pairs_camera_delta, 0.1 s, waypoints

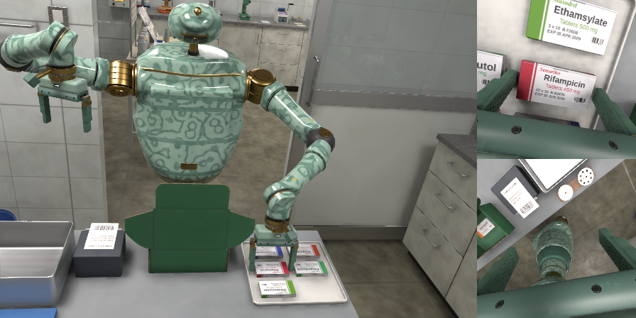R -448 -95 1066, -10 88 46, -95 -22 21, 110. L 95 308 1176, -9 96 25, -98 -4 -17, 105. Base. Camera 822, 10 -88 -46

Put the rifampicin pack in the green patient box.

R: position x=+0 y=+0 z=+0 | L: position x=+0 y=+0 z=+0 grip=-16 | base forward=+0 left=+0 turn_left=+0.0
